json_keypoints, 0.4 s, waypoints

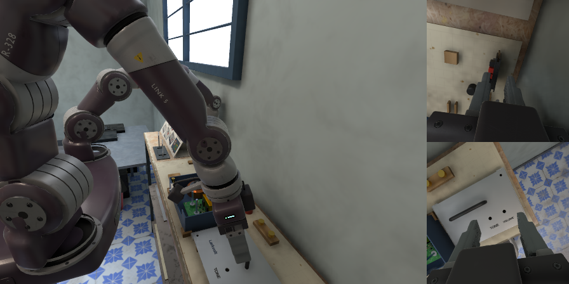R 374 -289 1002, 29 -9 -95, -31 -95 -1, 61. L 543 302 928, 0 1 -100, 100 1 0, 25. Base. Camera 196 -556 1336, 36 85 -38, 93 -37 5
{"right": {"points": [339.0, -278.7, 1116.8, 386.1, -250.7, 1002.7, 361.5, -327.4, 1002.1]}, "left": {"points": [542.2, 301.2, 1048.5, 564.9, 302.1, 928.5, 520.1, 301.8, 928.4]}, "base": [0.0, 0.0, 0.000]}

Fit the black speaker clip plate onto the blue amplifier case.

{"right": {"points": [339.3, -278.7, 1116.7, 386.4, -250.7, 1002.6, 361.8, -327.4, 1002.0]}, "left": {"points": [534.9, 302.8, 1025.3, 558.3, 302.7, 906.0, 518.5, 302.4, 904.8]}}
